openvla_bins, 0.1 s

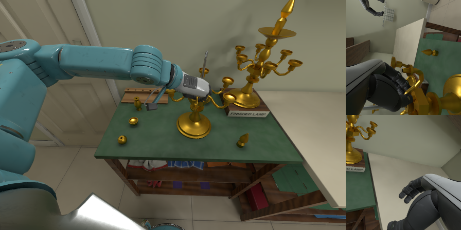R 452 63 210, -9 62 78, 76 -47 45, 52, tips 15 13 124, 24 80 125, 6 80 125. L 87 -62 451, 24 15 96, -97 -5 25, 2, tips 15 -38 124, 24 -53 125, 6 -56 125. Base. Camera 489, 0 -69 -72

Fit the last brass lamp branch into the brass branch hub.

128 128 128 128 128 128 139 128 128 128 128 128 128 128 128 128 129 130 129 129 126 131 0 128 128 128 128 128 128 128 128 128 128 128 128
